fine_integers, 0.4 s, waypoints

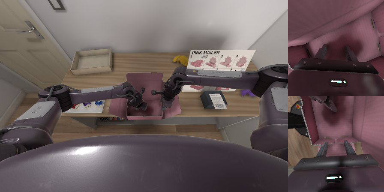R 410 -125 927, 2 10 -99, 100 3 3, 54. L 427 20 861, 25 -14 -96, -48 -87 0, 62. Base. Head 0 60. Camera 114 0 1553, 50 0 -86, 0 -100 0
40985,-12478,92704,-21479,-22090,-1399,5363,42689,2019,86097,29429,-7610,4286,6195,0,0,0,12,10466

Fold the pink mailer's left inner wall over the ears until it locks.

41194,-12622,91576,-21464,-22021,-1260,5540,42548,3171,93104,29444,-7308,4352,6197,-1,3,4,13,10459
